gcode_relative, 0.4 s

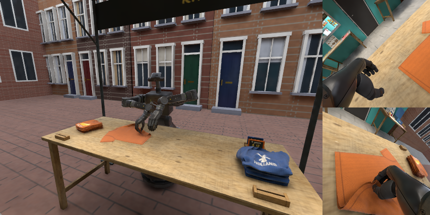R 517 47 44, -2 2 -100, 76 -65 -3, 0, tips 16 46 121, 21 59 126, 4 57 124, -12 53 121, -28 56 109. L 629 238 141, 0 0 -100, -98 18 0, 50, tips 14 -14 124, 21 -79 125, 4 -80 125, -12 -80 121, -28 -82 109. Base. Camera 1568 746 545, -88 -41 -22, -42 91 0

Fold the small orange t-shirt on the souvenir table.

T1 G91 G1 X-15.4 Y9.1 Z19.6 A-1.2 B-1.6 C7.2 S0.0
T2 G91 G1 X-0.2 Y-26.1 Z-11.2 A0.1 B-0.1 C-1.4 S53.7
T2 M100 (thumb) 0.4 2.0 0.0
T2 M100 (index) 0.0 -1.2 0.0
T2 M100 (middle) 0.0 -1.3 0.0
T2 M100 (ring) 0.0 -1.2 0.0
T2 M100 (little) -0.1 -0.9 0.0
